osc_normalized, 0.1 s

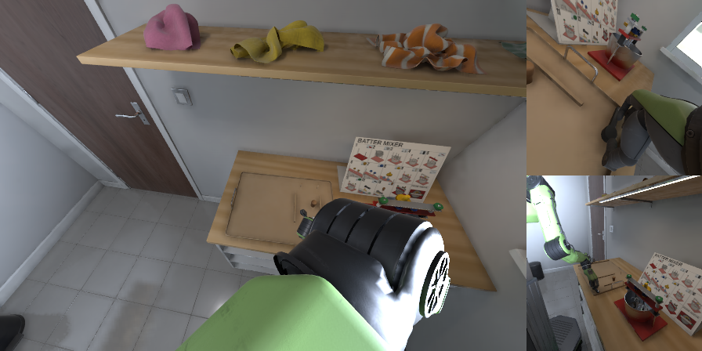R 117 -407 25, 0 0 -100, -63 -78 0, 23, tips 16 20 106, 17 74 107, 6 44 74, -10 40 66. Base. Head -41 53. Camera 106 -49 825, 46 -40 -80, -65 -76 0

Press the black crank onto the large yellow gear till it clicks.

[-0.003, -0.004, -0.021, -0.001, 0.003, -0.014, 0.52, 0.000, 0.000, 0.000, 0.000, 0.000, 0.000, 0.000, 0.000, 0.000, 0.000, 0.000, 0.000, 0.000, 0.000, 0.000, 0.000, 0.000]
